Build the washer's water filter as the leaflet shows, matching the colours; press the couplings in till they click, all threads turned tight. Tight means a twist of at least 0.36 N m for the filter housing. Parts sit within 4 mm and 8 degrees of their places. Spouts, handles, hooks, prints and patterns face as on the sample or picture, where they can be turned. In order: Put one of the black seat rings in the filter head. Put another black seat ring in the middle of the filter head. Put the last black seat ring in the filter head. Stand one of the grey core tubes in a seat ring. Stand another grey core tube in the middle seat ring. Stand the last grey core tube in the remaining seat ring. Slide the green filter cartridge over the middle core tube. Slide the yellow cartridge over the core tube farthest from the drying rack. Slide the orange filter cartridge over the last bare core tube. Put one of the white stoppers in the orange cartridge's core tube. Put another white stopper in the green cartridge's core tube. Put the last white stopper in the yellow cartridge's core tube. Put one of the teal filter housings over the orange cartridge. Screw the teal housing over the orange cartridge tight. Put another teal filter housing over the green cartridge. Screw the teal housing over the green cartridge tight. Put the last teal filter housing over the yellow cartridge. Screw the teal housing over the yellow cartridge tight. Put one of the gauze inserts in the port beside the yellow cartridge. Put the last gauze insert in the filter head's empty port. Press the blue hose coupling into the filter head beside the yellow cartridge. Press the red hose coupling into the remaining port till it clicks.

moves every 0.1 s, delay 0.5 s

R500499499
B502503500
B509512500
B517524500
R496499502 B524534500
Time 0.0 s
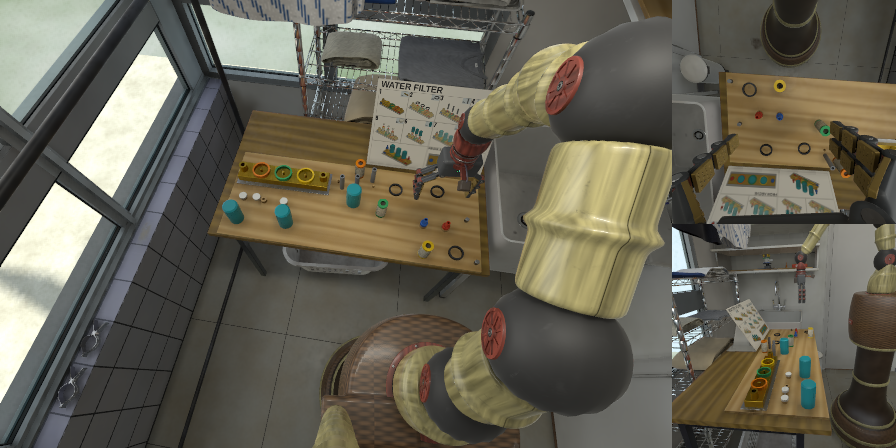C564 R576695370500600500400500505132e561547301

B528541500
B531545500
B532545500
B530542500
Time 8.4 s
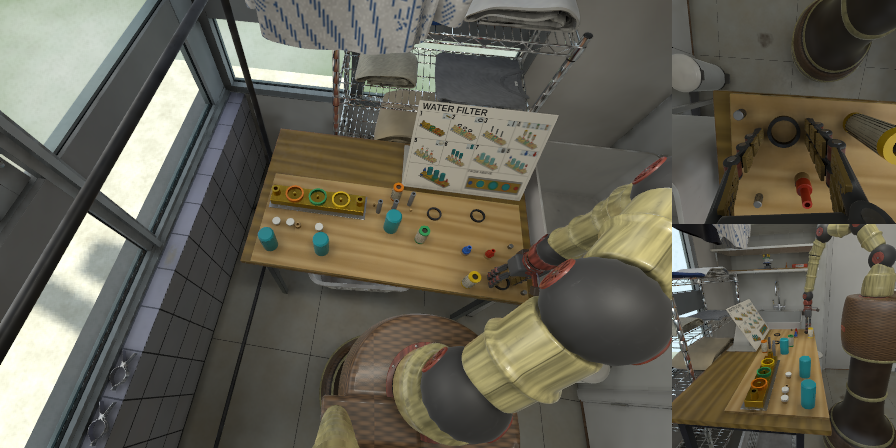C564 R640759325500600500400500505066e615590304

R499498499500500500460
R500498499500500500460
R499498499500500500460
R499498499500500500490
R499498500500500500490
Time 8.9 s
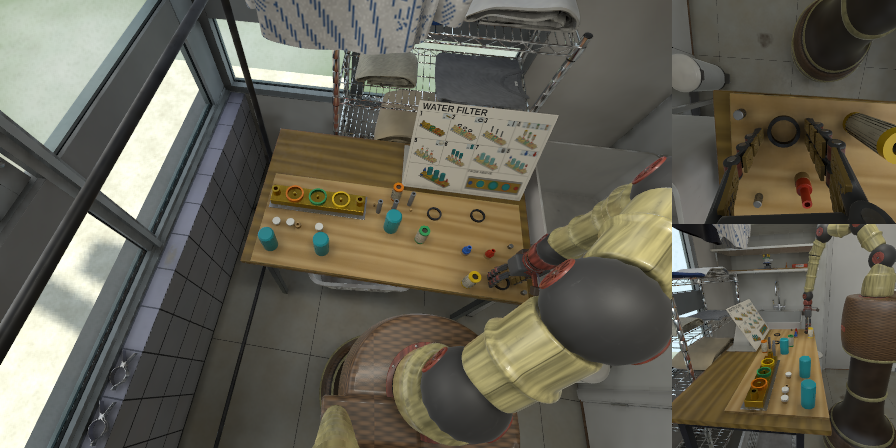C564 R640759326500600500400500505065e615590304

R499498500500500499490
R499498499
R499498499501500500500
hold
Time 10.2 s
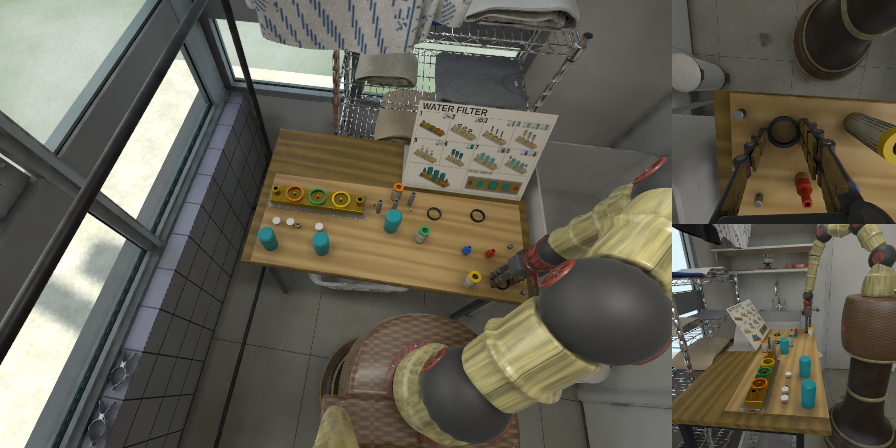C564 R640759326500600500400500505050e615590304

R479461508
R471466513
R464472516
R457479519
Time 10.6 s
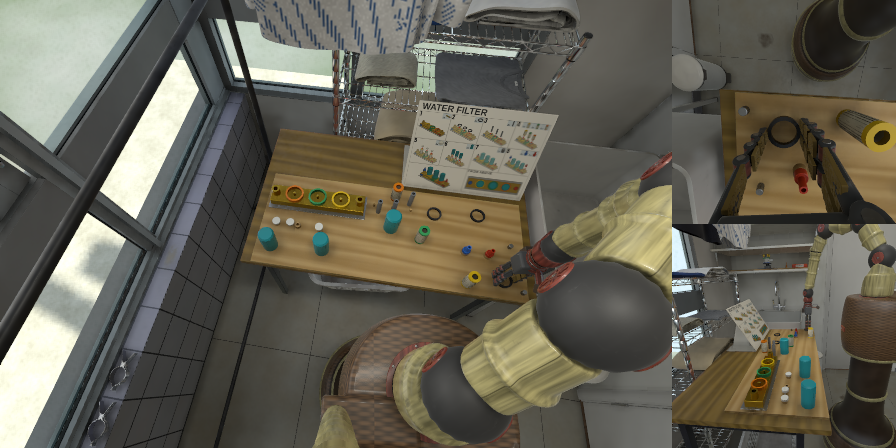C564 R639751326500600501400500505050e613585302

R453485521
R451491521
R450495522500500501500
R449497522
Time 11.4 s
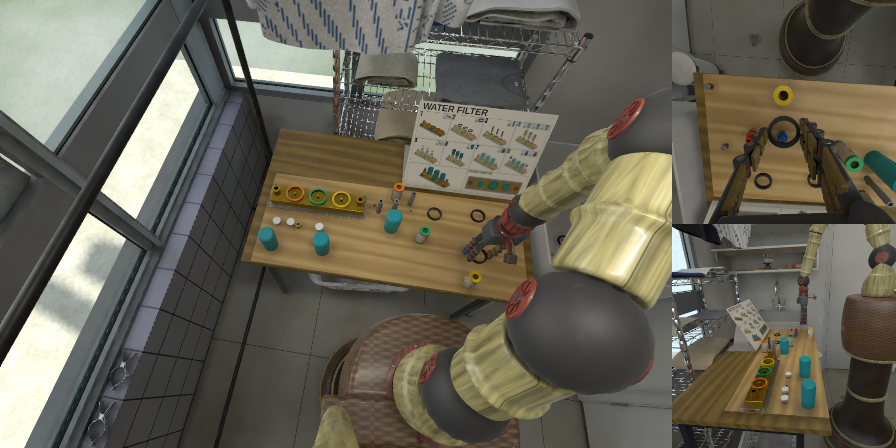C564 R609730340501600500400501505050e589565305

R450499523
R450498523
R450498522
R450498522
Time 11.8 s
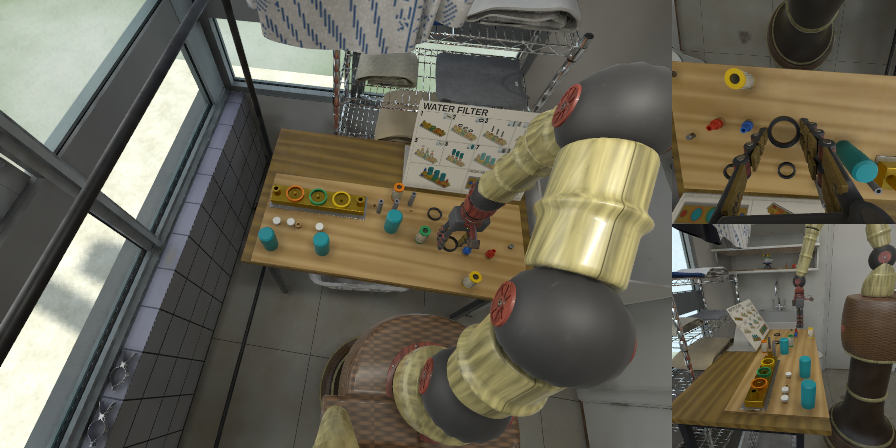C564 R588730350501600500400501505050e575564311

R450499523
R450499522
R451499523
R451498523
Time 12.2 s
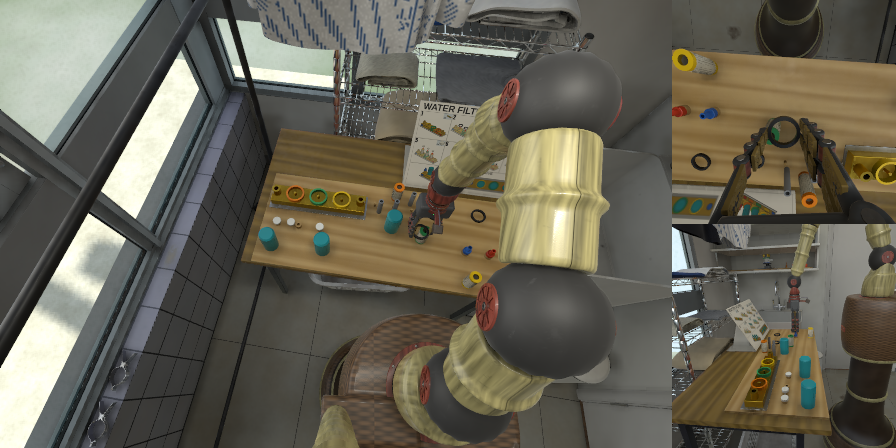C564 R566729360501600500400501505050e561565316

R451498522
R451498523
R451498523
R451498522
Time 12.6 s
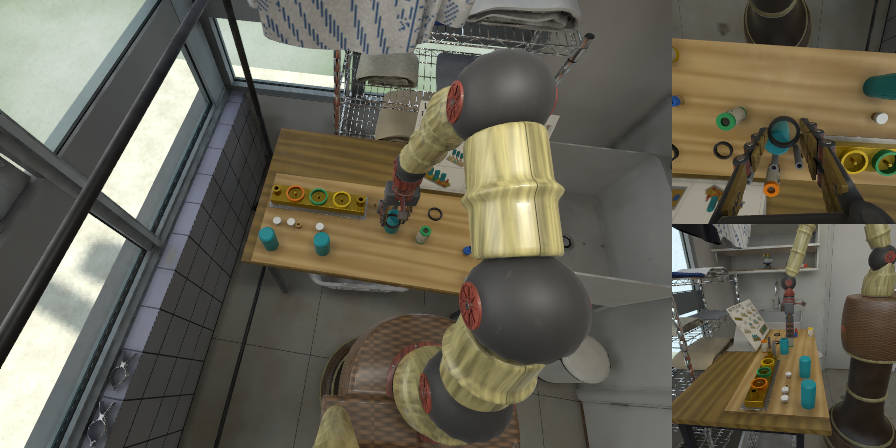C564 R545729369501600500400501505050e548567320

R451498522
R452498522
R452498522
R451499522
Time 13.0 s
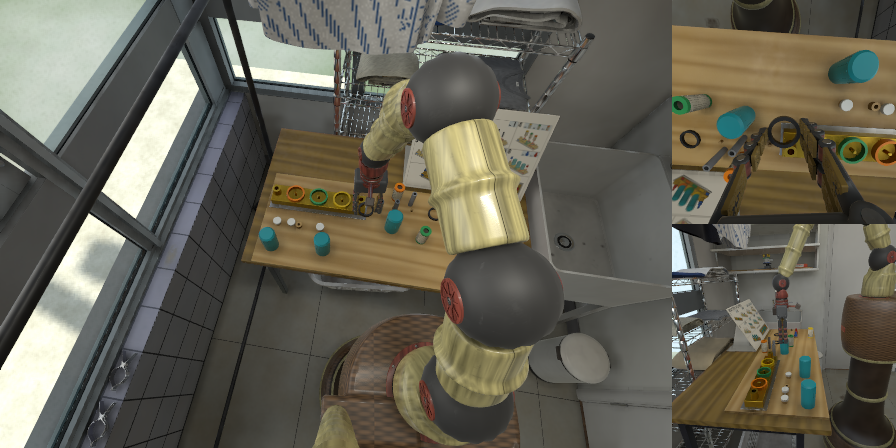C564 R523729380500600500400500505050e535570323

R451500522
R452502522
R454505522
R458510520
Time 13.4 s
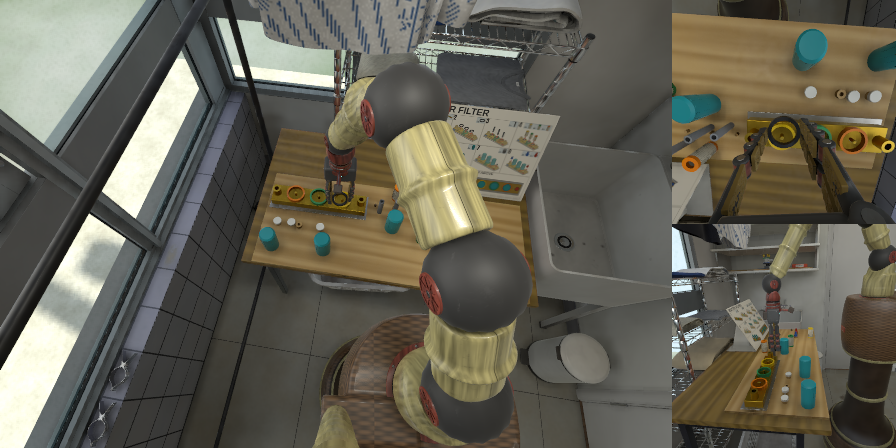C564 R502728389500600500400500505050e524576326

R464515516
R475520510
R486520506
R495515502
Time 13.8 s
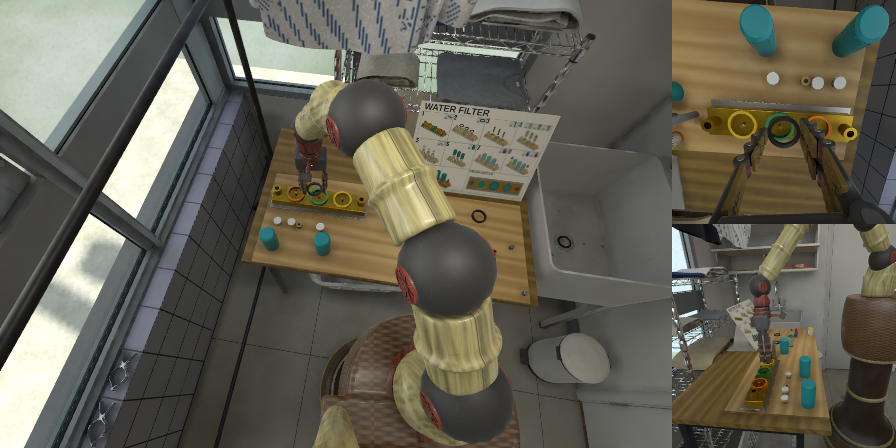C564 R480729399500600499400500505050e513585330

R500509499
R502504498500500500500
hold
hold
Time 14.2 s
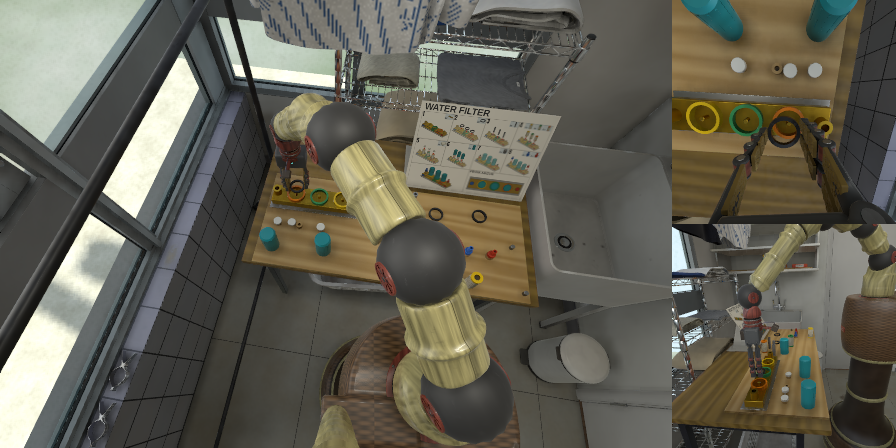C564 R467737406500600499400500505050e504598334

hold
hold
hold
R503497498
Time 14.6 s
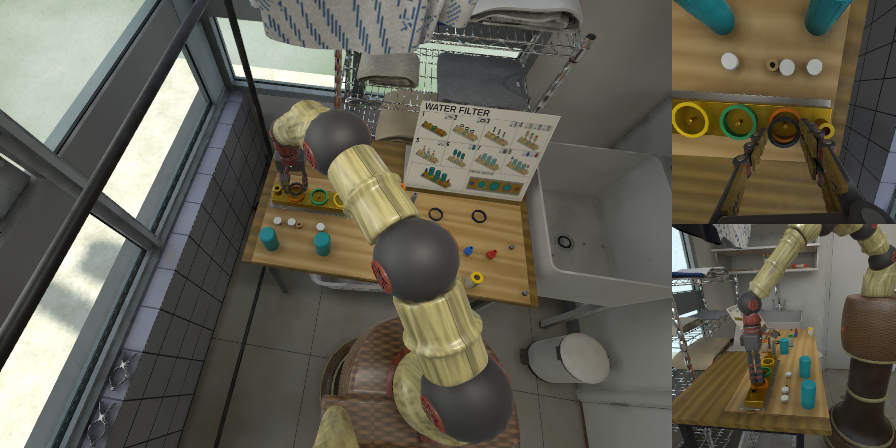C564 R465741406500600500400500505050e503603335

hold
R502497499
hold
hold
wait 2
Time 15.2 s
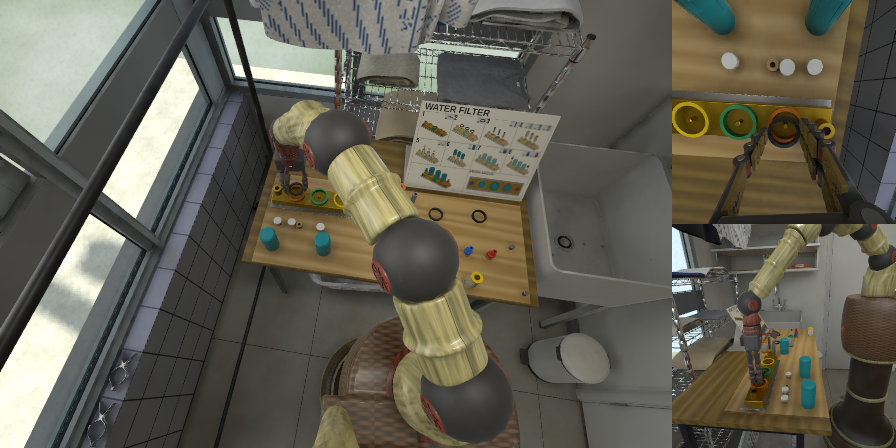C564 R466741406500600500400500505050e503603335

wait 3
R501500498
R500502498
R499505498
R498506498
R498506498
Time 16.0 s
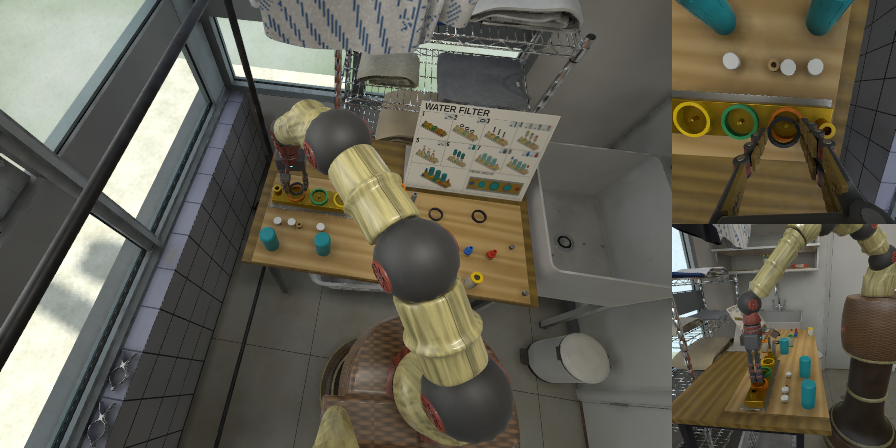C564 R466741406500600500400500505050e503603335

R499504498
R501502498
R502501498
hold
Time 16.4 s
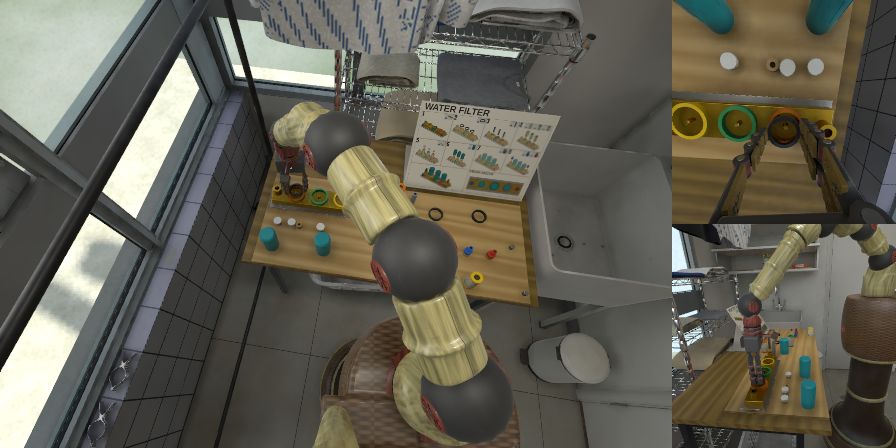C564 R465743406500600499400500505050e503604335

R501499499
R500499499
hold
R501499499
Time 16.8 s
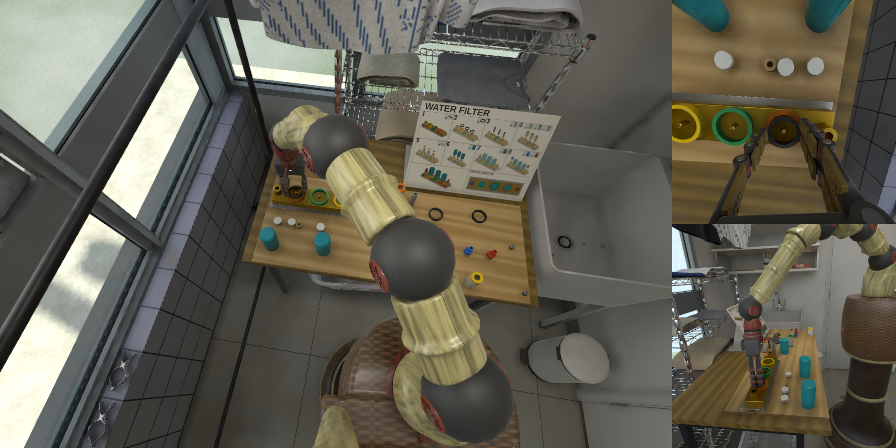C564 R465746406500600499400500505050e502606335

hold
hold
hold
hold
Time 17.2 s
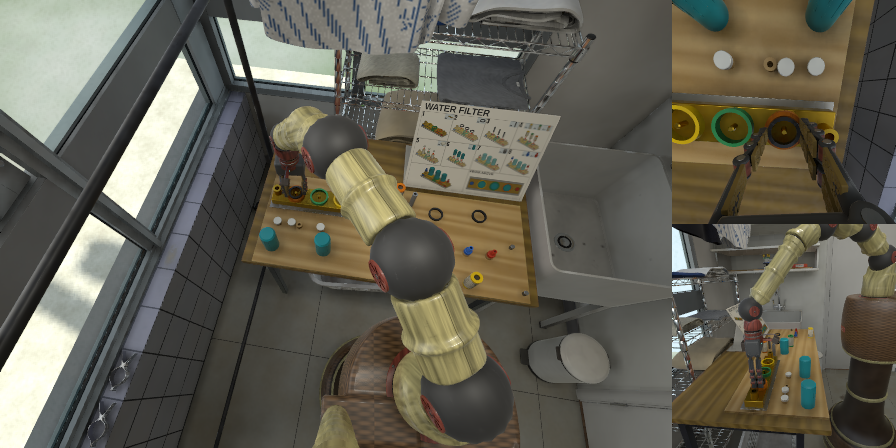C564 R465747406500600499400500505050e502607336

R501498498501500500512
hold
R501498499500500500500
hold
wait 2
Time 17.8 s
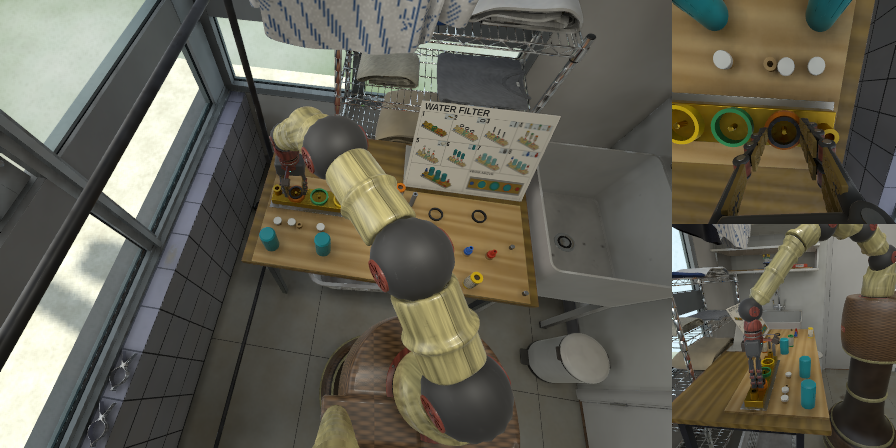C564 R465747406500600500400500505050e502607336

R501498498
hold
hold
hold
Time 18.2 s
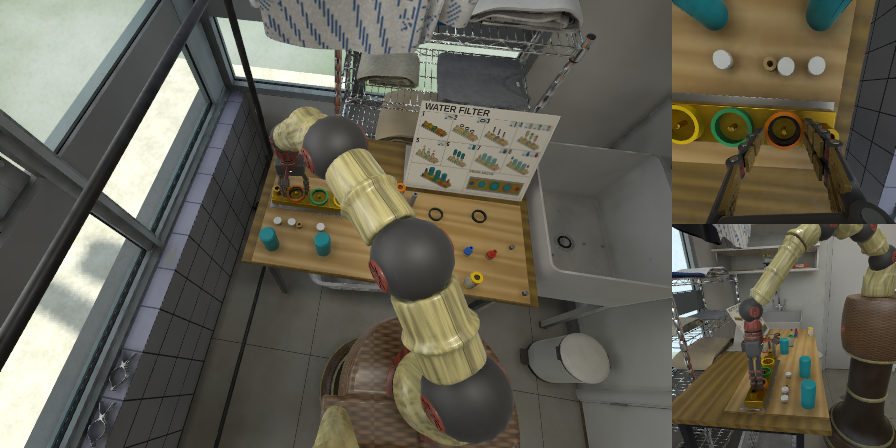C564 R465747406500600500400500505062e502607336

R501493499500500500505
R503486499
R510478498
R519475496
R532475496
R544480495
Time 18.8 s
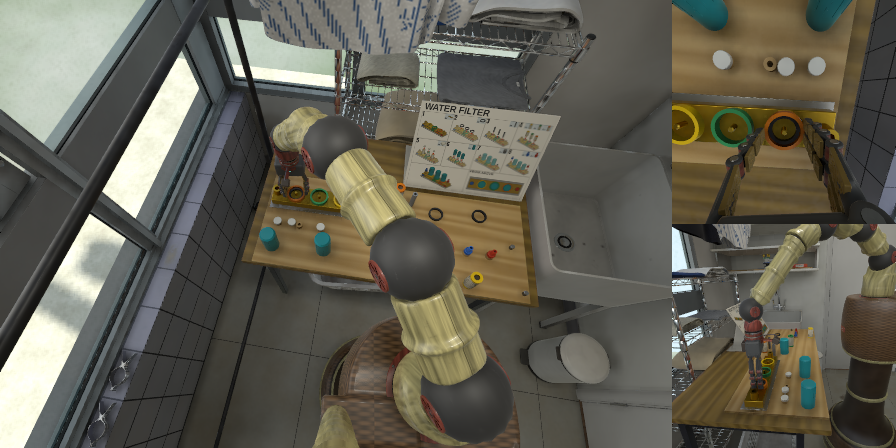C564 R465747406500600500400500505062e502607336

R551487493
R552492493
R553495493
R553497493
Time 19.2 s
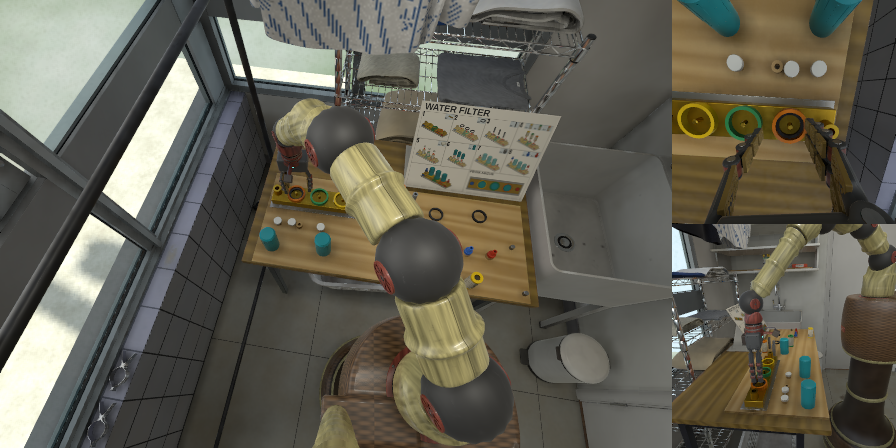C564 R469739405500600500400500505067e505600334

R553498493
R553498493
R553498493
R553499493
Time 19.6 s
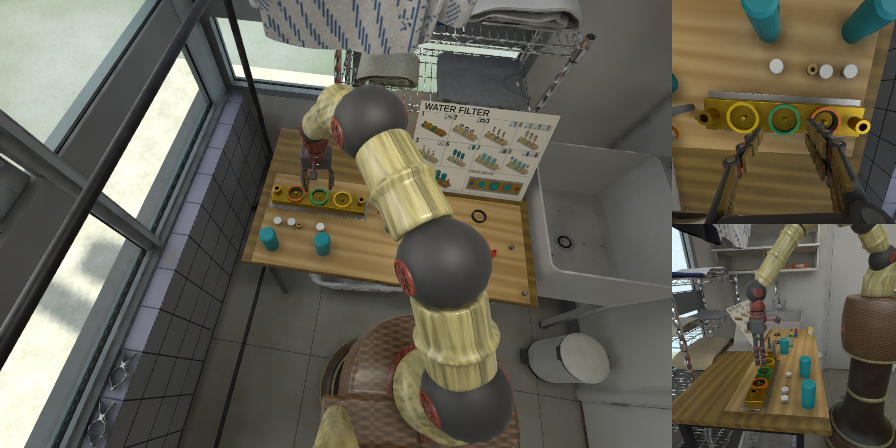C564 R489734403499600500400499505067e516589334

R553499493
R553499492
R553498493
R553498493
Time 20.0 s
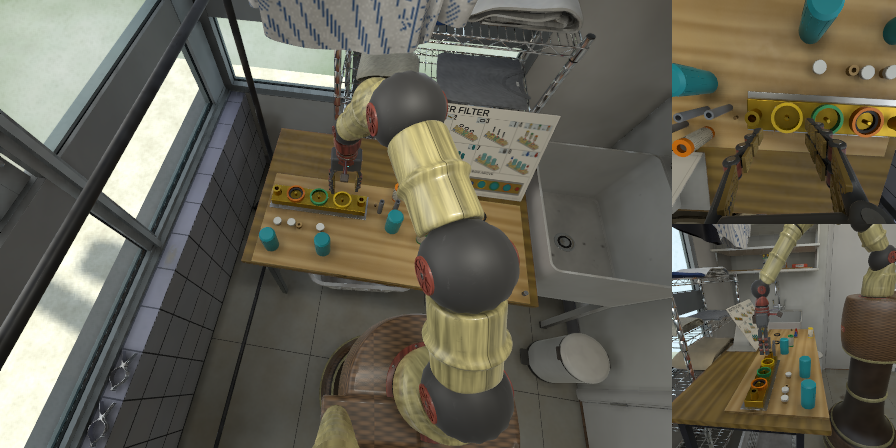C564 R512733401499600500400499505067e528584334

R553499493
R552499494
R552499493
R553499493
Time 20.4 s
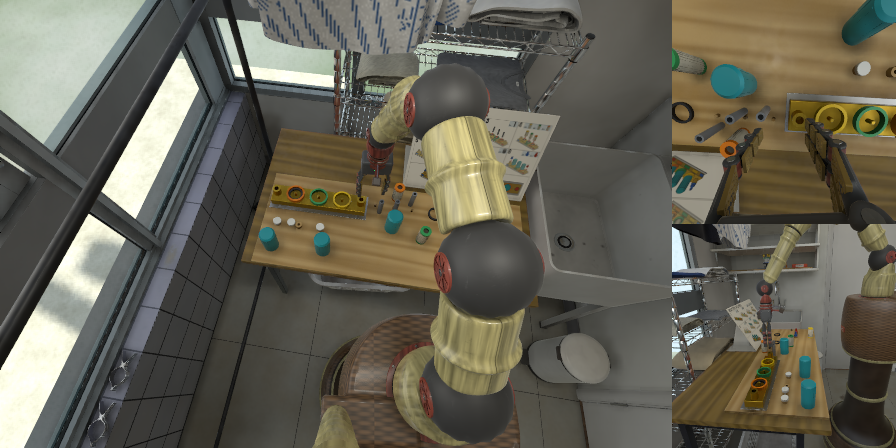C564 R535734398499600500400499505067e541581333

R553499493
R553499493
R553499493
R552499493
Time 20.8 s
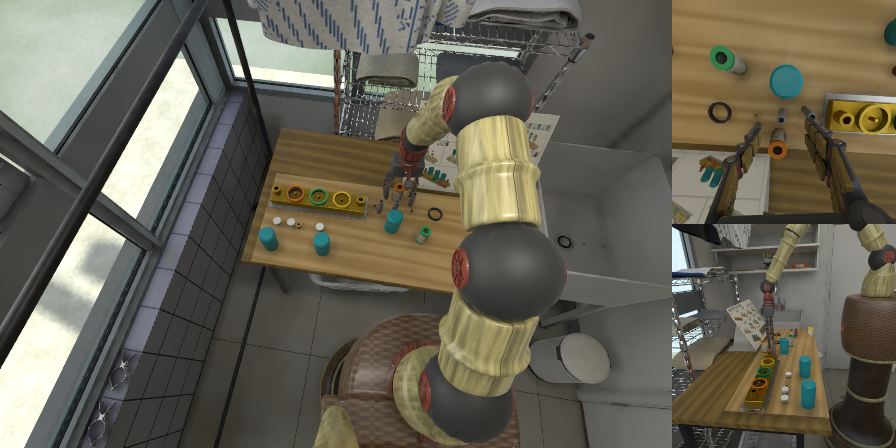C564 R557734396499600500400499505067e554580333

R552499493
R552500494
R552502494
R551505494
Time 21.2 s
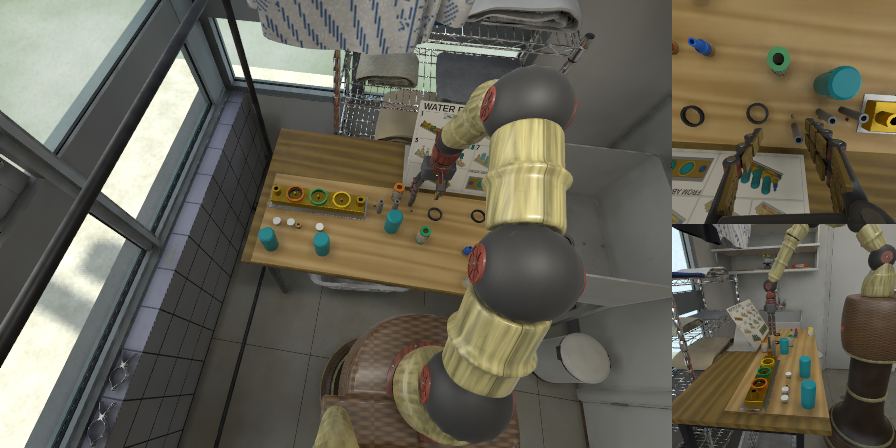C564 R580734393499600500400499505067e567581331

R548511493
R544516494
R536522495
R527526496
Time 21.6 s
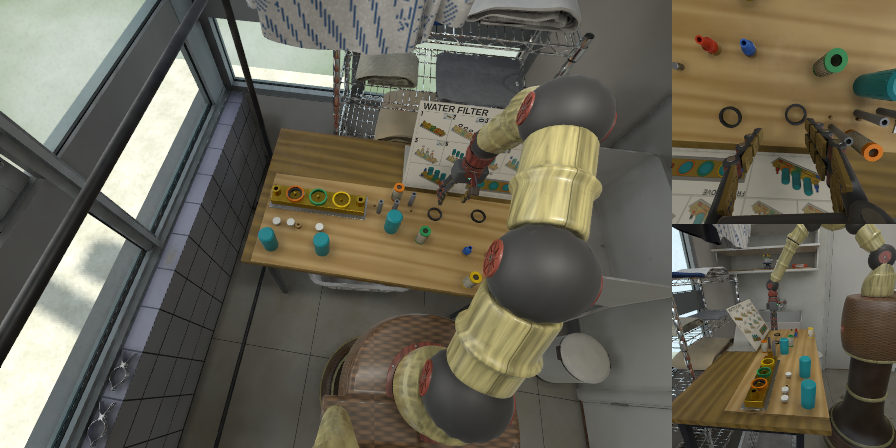C564 R603735390499600500400499505067e580583329

R515526497
R506523498
R501516498
R499509499501500500500
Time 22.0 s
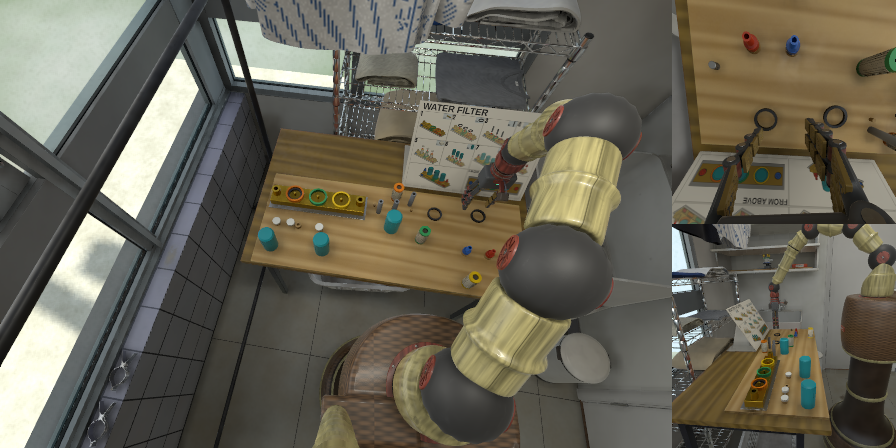C564 R624740388499600500400499505067e593590329

hold
R499500498
hold
hold
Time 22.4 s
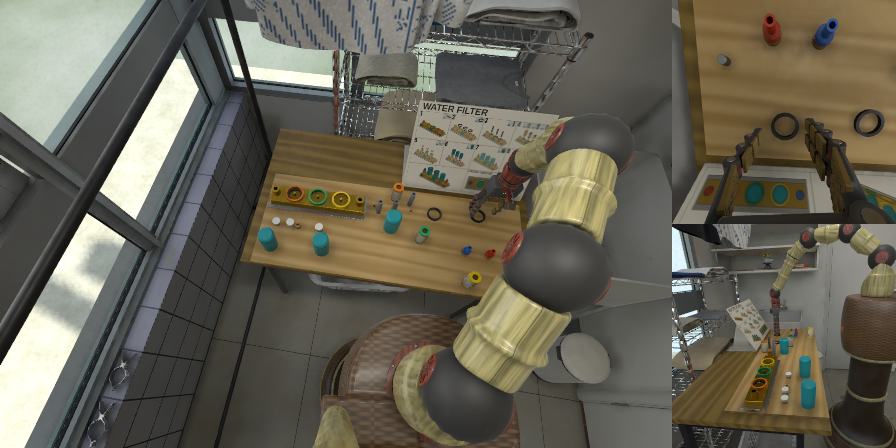C564 R633752387500600499400500505067e598601330

hold
hold
R498498499
R497498499
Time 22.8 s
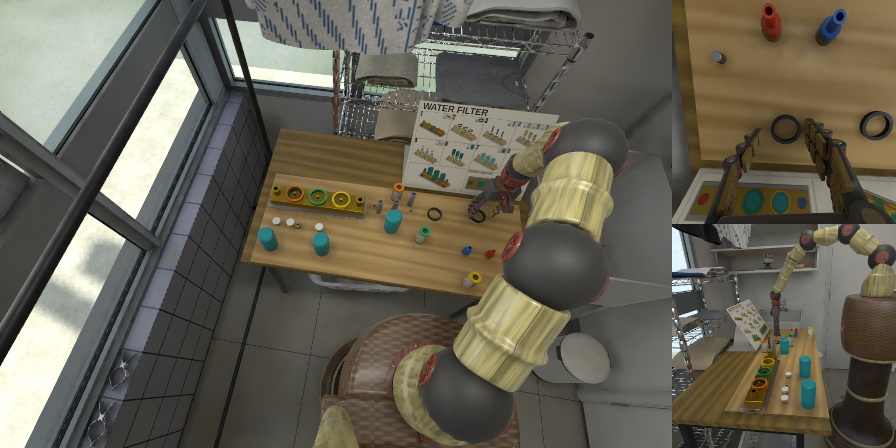C564 R633755387499600500400499505067e599603331

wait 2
R498501500
R498503501
R497505500
R498505500
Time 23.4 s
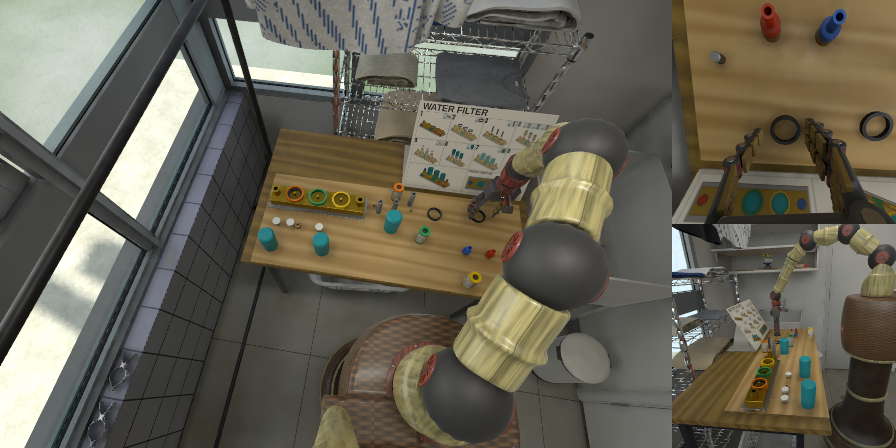C564 R633755387500600500400500505067e599603331

R498503500
R499500500
hold
R499498499500500500460
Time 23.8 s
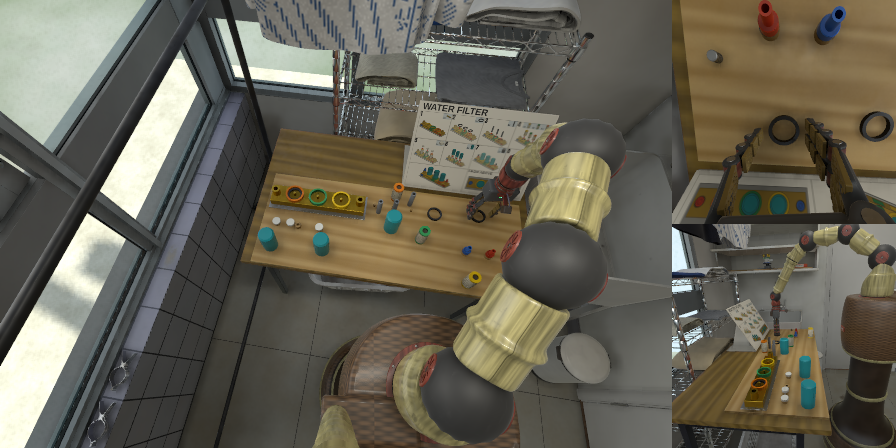C564 R632756388499600500400499505067e599604331

R499498499500500500460
R499498499500500500460
hold
R499498499500500499460
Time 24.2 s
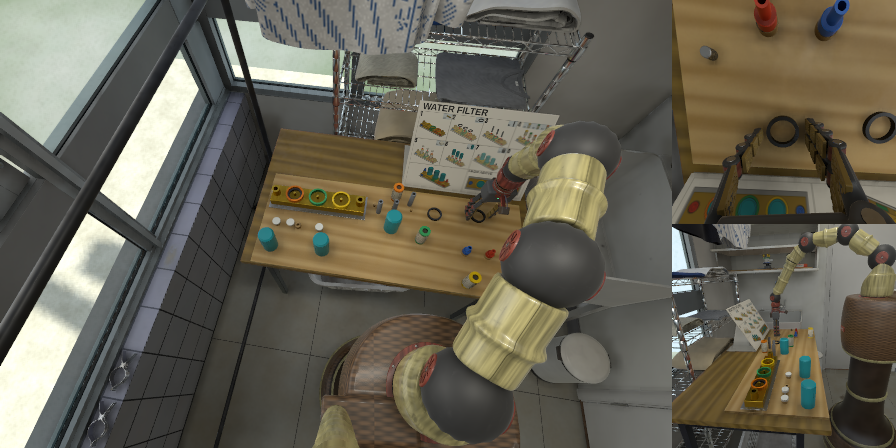C564 R632758388500600500400499505067e599606332

R499498499500500499460
R499498499500500500490
R499498499500500500490
R499498499500500500490
hold
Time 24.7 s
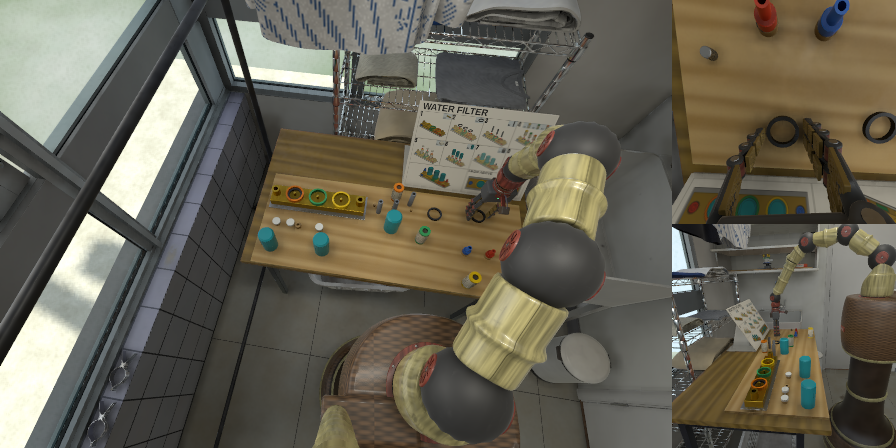C564 R632758388499600500400499505057e599606332

hold
hold
hold
hold
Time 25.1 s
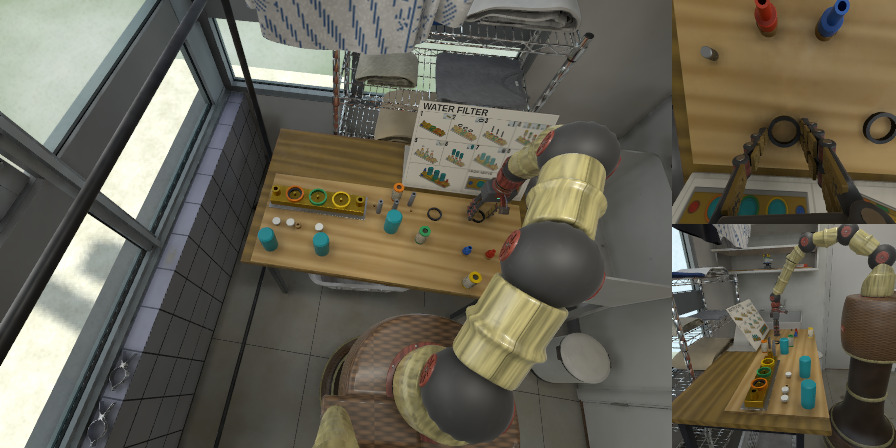C564 R632758388500600500400500505051e599606332

R499493499
R499486499
R497474499
R493466499
R484463501
R473465502
R461470504
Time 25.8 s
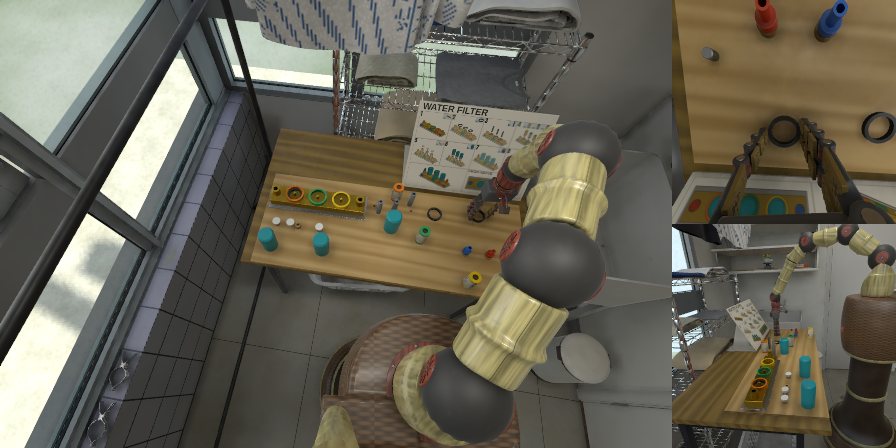C564 R632757388500600500400500505050e599605332

R453477504
R449484504
R447489504
R446493505
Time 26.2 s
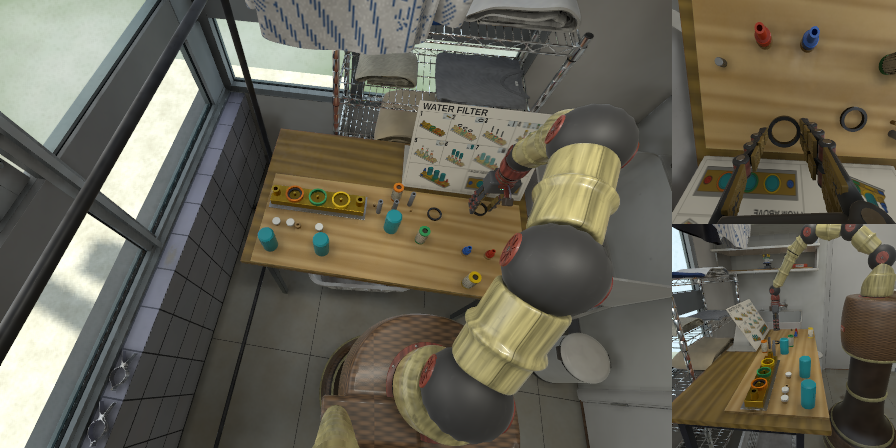C564 R627743388500600500400500505050e595595329

R446496505
R446497504
R446497504
R446496504
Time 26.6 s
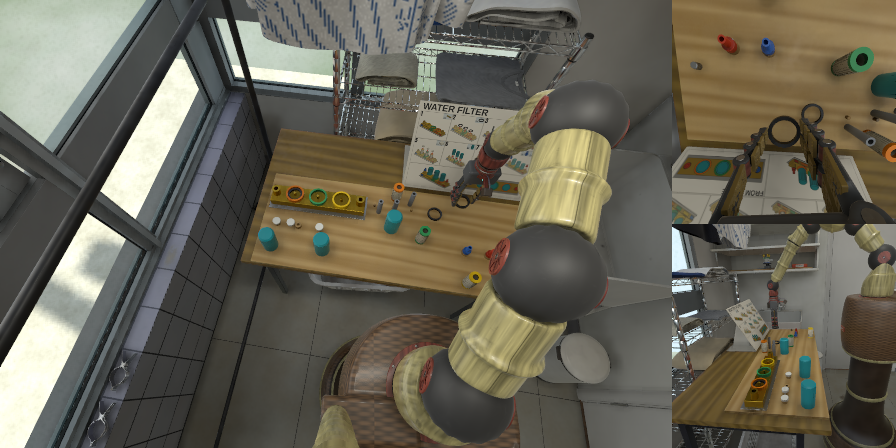C564 R607734390501600500400501505050e584584329

R446496504
R446497504
R447497505
R447497505
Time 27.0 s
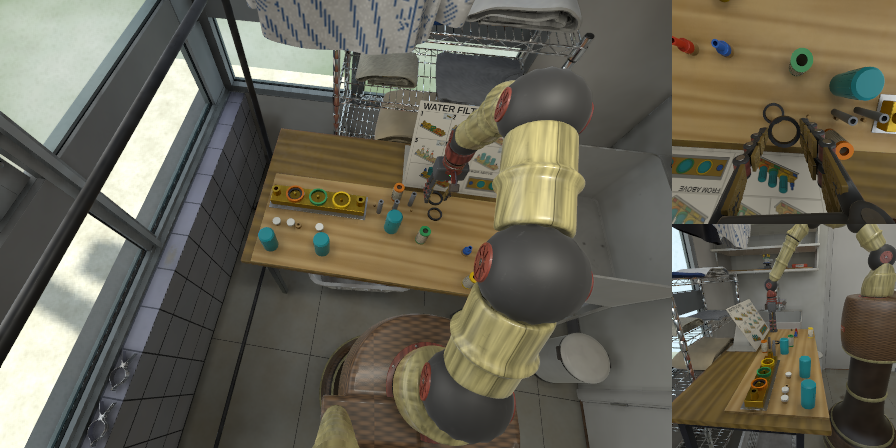C564 R583733392501600500400501505050e570581330

R447497504
R447497504
R448497505
R448496505
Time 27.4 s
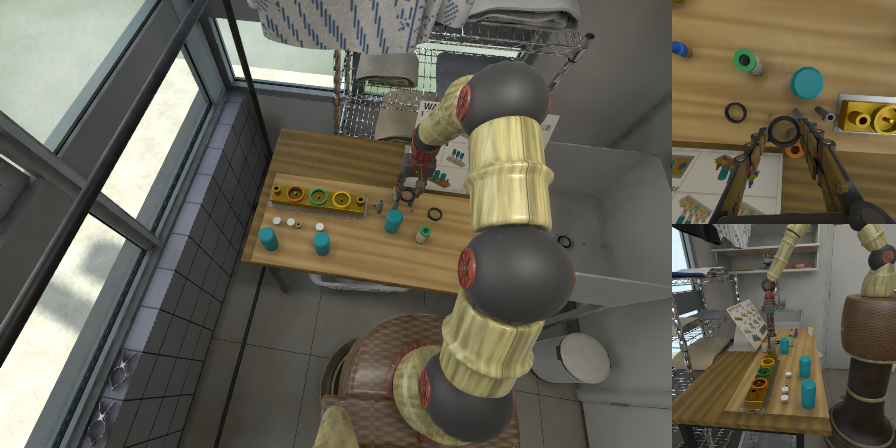C564 R560732395501600500400501505050e557579332

R448496504
R448497505501500501500
R448499504
R448501504
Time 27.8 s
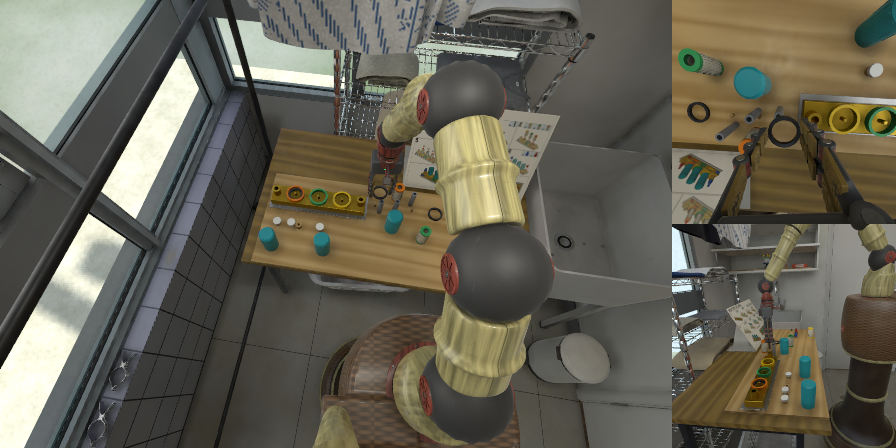C564 R536732397501600500400501505050e543580332

R448504505
R453510504
R461515503
R474518502
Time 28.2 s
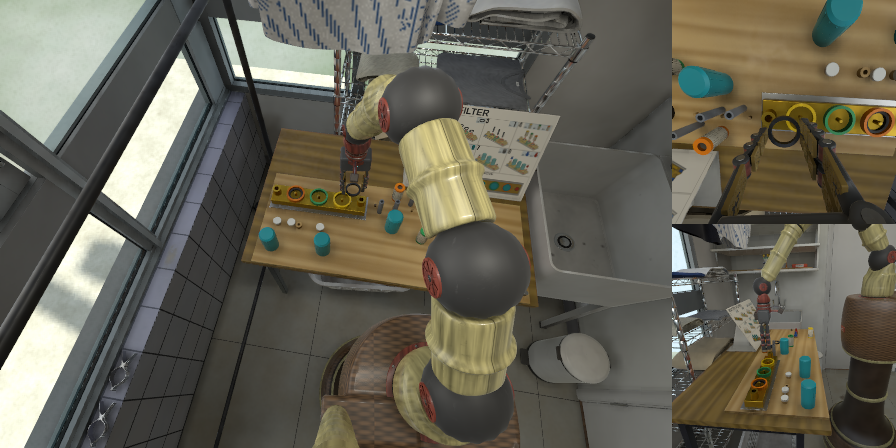C564 R513731400500600500400500505050e530582332

R485519501
R495515499
R500509499
hold
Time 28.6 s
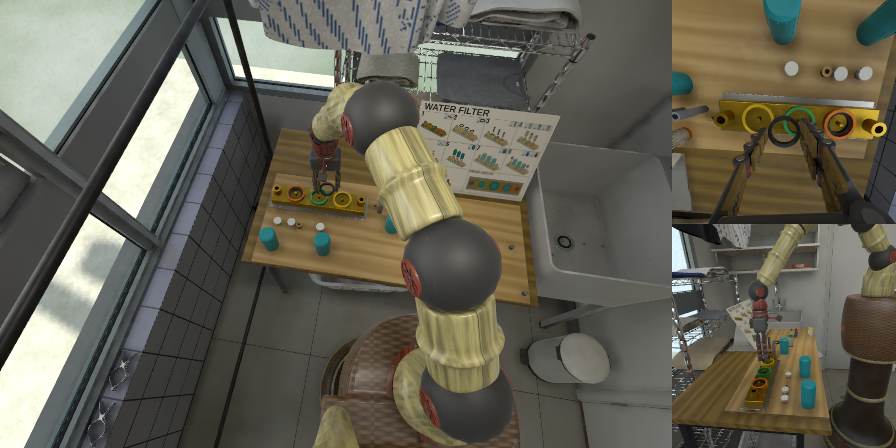C564 R492735402501600500400501505050e518588333

R501500499
R501498499
hold
hold
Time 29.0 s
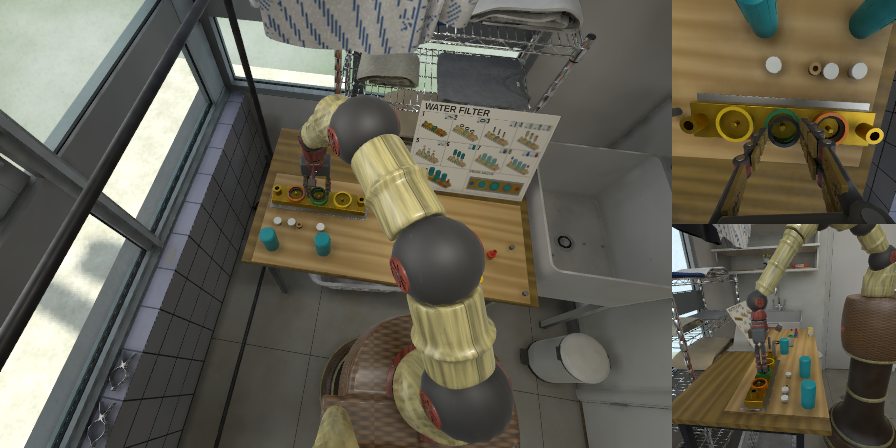C564 R485743402500600500400500505050e513596335

hold
R502498499
R503498499
hold
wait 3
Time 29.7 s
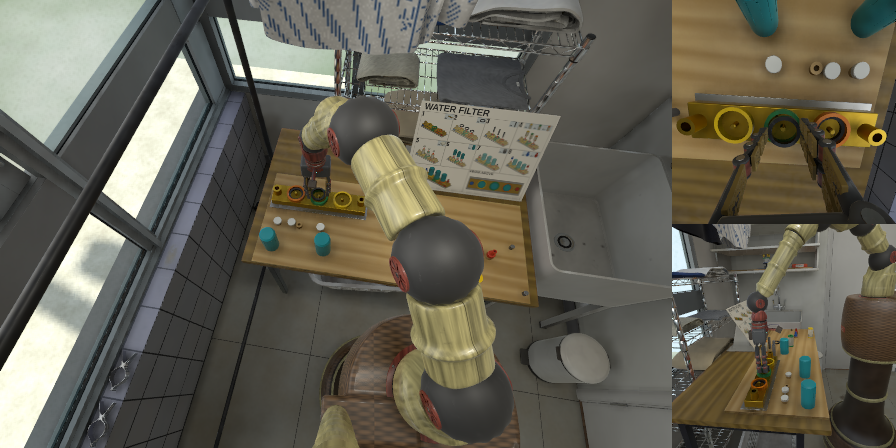C564 R485744402500600500400500505050e513597335

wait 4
R501499498
R501500498
R501501498
R501501499
R501501499
R501501499
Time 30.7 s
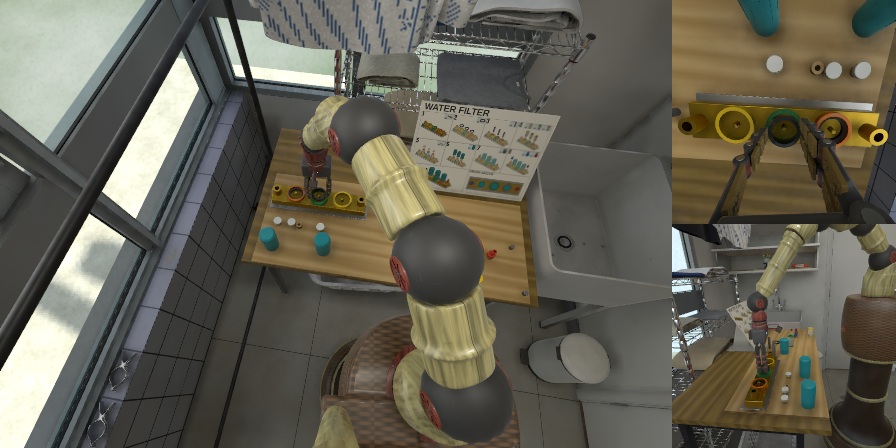C564 R486744403500600500400500505050e513597335

R501501499
hold
R501499499
hold
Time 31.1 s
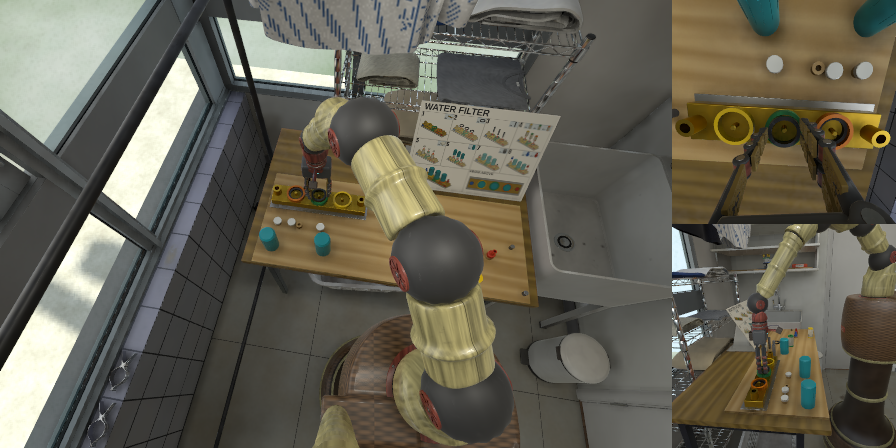C564 R486745402500600500400500505050e513598336

R501499498
hold
R501499499
R501499499
R501499499
hold
